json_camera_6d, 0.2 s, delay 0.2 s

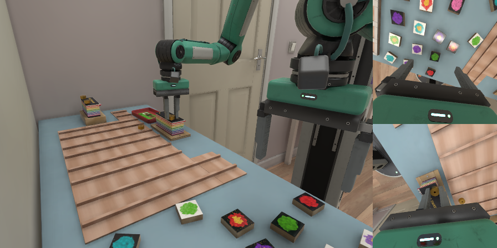R -51 -31 747, 0 94 35, -93 12 -34, 22. L 169 60 323, 0 94 35, -71 -24 66, 110. Base. Camera 304, 0 -94 -34
{"right": {"position": [-0.051, -0.031, 0.747], "rotation": [0.364, 0.328, -0.872, -0.931, 0.124, -0.342], "gripper": 0.022}, "left": {"position": [0.169, 0.060, 0.323], "rotation": [-0.701, 0.246, -0.670, -0.713, -0.243, 0.657], "gripper": 0.110}, "base": [0.000, 0.000, 0.000]}

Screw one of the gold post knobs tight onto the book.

{"right": {"position": [-0.052, -0.029, 0.746], "rotation": [0.905, 0.157, -0.395, -0.425, 0.313, -0.849], "gripper": 0.036}, "left": {"position": [0.169, 0.060, 0.323], "rotation": [-0.701, 0.244, -0.670, -0.714, -0.244, 0.657], "gripper": 0.110}, "base": [0.000, 0.000, 0.000]}
